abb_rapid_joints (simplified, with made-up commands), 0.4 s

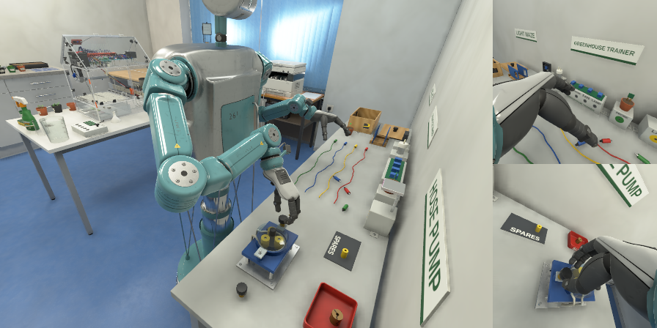R joints 58 37 -81 129 24 -111 107, 395 -162 125, 0 0 -100, 88 -48 0, 34, tips 14 23 124, 24 71 125, 7 73 125. L joints -24 23 20 144 13 -56 79, 396 343 202, 66 -40 -63, -59 -80 -11, 96, tips 15 12 123, 21 -106 124, 4 -106 125. Torso joints 389. Base. Camera 572 -658 575, -46 74 -49, 83 55 4
T_ROB_R: MoveAbsJ [57.8,37.5,-80.6,128.6,23.6,-110.7,107.0], v10, fine, tool0;
T_ROB_R: g_MoveTo 34.2;
T_ROB_R: Set_thumb [14.2,22.7,124.4];
T_ROB_R: Set_index [23.7,71.3,125.3];
T_ROB_R: Set_middle [6.7,72.5,124.9];
T_ROB_L: MoveAbsJ [-24.1,23.1,19.6,143.8,12.6,-56.3,78.9], v10, fine, tool0;
T_ROB_L: g_MoveTo 96.0;
T_ROB_L: Set_thumb [15.1,11.9,123.1];
T_ROB_L: Set_index [21.2,-105.6,124.3];
T_ROB_L: Set_middle [4.1,-106.1,125.3];
Set_torso [389.2];
Set_base [0.0,0.0,0.0];

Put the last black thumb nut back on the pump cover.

T_ROB_R: MoveAbsJ [61.8,63.3,-80.6,136.9,29.9,-77.9,78.1], v300, fine, tool0;
T_ROB_R: g_MoveTo 38.3;
T_ROB_R: Set_thumb [14.8,20.2,123.9];
T_ROB_R: Set_index [23.7,72.8,125.3];
T_ROB_R: Set_middle [6.7,74.4,124.8];
T_ROB_L: MoveAbsJ [-24.1,23.1,19.7,143.9,12.6,-56.4,79.0], v10, fine, tool0;
Set_base [-0.1,0.0,0.0];
